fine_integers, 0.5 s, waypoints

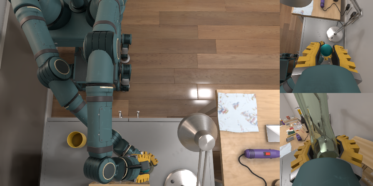R 745 325 175, 60 80 -8, 80 -60 0, 48. L 727 298 333, 3 64 -77, 100 -5 0, 27. Camera 683 274 1168, -25 1 -97, 0 100 1
74527,32491,17489,-17460,-8671,-16023,4798,72749,29780,33306,-18708,-17728,-6764,2726

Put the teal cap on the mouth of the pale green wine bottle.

74504,32415,17497,-17509,-8767,-16031,3826,72856,29971,31670,-18709,-17727,-6764,690
